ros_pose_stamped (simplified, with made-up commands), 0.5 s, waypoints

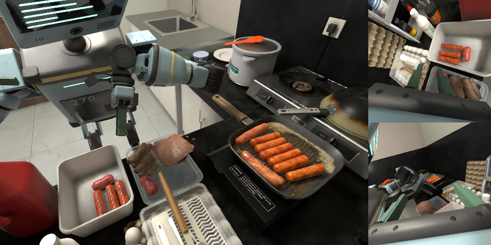R 383 -180 397, 39 92 -7, 92 -39 -4, 110. L 468 57 254, 61 -32 -73, -79 -13 -60, 33. Camera 911 63 640, -69 30 -66, 41 91 -2
right_pose: {position: {x: 0.3829, y: -0.1798, z: 0.3971}, orientation: {x: -0.617, y: -0.392, z: -0.561, w: 0.387}}
right_gripper: {position: 0.1100}
left_pose: {position: {x: 0.4680, y: 0.0567, z: 0.2544}, orientation: {x: -0.665, y: 0.650, z: -0.352, w: 0.107}}
left_gripper: {position: 0.0332}

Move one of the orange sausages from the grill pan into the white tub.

right_pose: {position: {x: 0.3829, y: -0.1797, z: 0.3971}, orientation: {x: -0.617, y: -0.392, z: -0.561, w: 0.387}}
left_pose: {position: {x: 0.5103, y: 0.2463, z: 0.2676}, orientation: {x: -0.696, y: 0.625, z: -0.271, w: 0.226}}
